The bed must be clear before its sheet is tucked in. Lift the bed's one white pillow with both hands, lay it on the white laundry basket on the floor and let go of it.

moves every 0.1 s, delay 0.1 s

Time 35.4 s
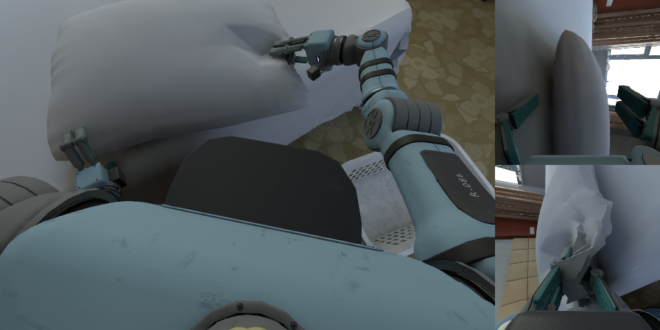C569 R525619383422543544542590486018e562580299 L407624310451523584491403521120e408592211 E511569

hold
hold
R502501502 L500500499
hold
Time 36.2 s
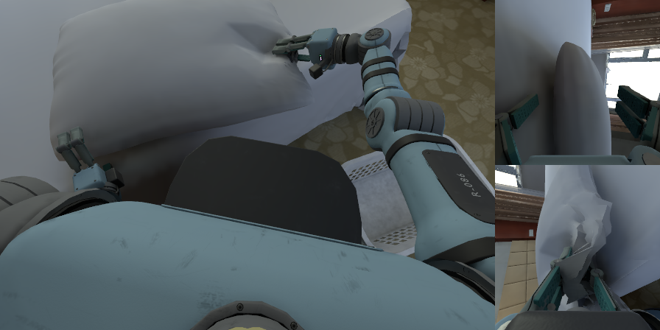C569 R525619383422544545542590487018e562580299 L405624312452521585493402520120e405591214 E511569

L485499526501510507500
L483500527500510506500
L482501526499509505500
L484501523498505503500
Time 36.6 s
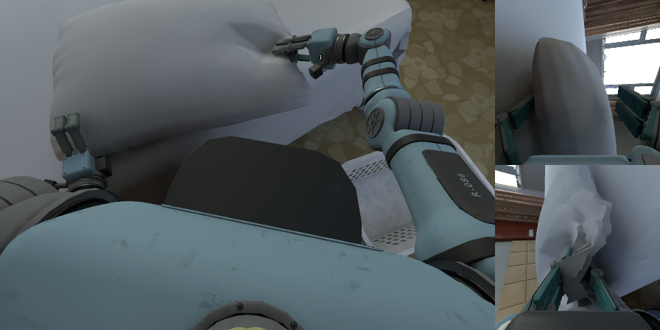C569 R525619383422544545542590487018e562580299 L398625323464517592505402520120e388582230 E511569

L486500519497502501500
L490500513
L494500508498500500460
L497499504499500500460
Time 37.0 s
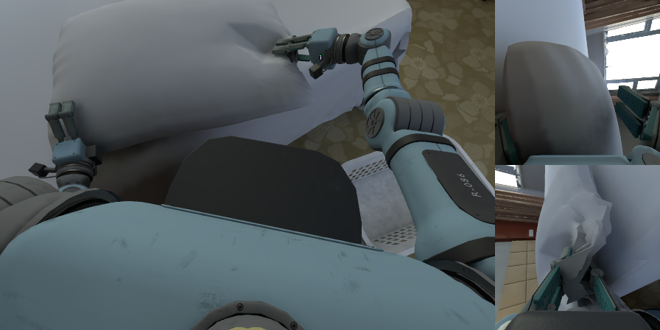C569 R525619383422544545542590487018e562580299 L393625330467520592506403523116e383576240 E511569

L499500502499500500460
L499500502500499500460
L499499503500499501490
L500500503500500501490
